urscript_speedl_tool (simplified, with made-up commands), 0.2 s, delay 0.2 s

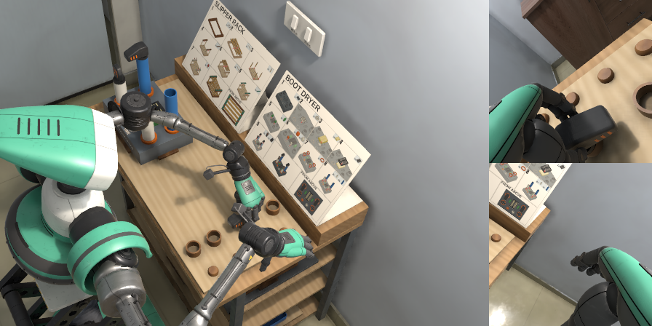R 160 1273 737, 0 100 0, 84 0 54, 96, tips 15 -12 123, 21 106 124, 4 106 125, -13 107 122, -28 104 102. L 79 1538 1042, 0 100 0, -54 0 84, 36, tips 15 -18 124, 24 -69 126, 7 -70 126, -10 -41 66, -21 -39 60. Base. Camera 2378, 4 77 63, 100 -5 0

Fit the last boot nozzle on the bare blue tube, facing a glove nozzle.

right: speedl(in_tool([0.000, 0.000, 0.000, 0.00, 0.00, 0.00]), a=5)
right: rq_move(0)
right: set_thumb([0.000, 0.000, 0.000])
right: set_index([0.000, 0.000, 0.000])
right: set_middle([0.000, 0.000, 0.000])
right: set_ring([0.000, 0.000, 0.000])
right: set_little([0.000, 0.000, 0.000])
left: speedl(in_tool([0.001, 0.000, -0.043, 0.00, 0.00, 0.00]), a=5)
left: rq_move(209)
left: set_thumb([0.002, -0.020, -0.011])
left: set_index([-0.001, 0.014, -0.007])
left: set_middle([0.000, 0.009, -0.006])
left: set_ring([0.000, 0.000, -0.008])
left: set_little([0.001, -0.002, -0.009])
set_base([0.000, 0.000, 0.00])
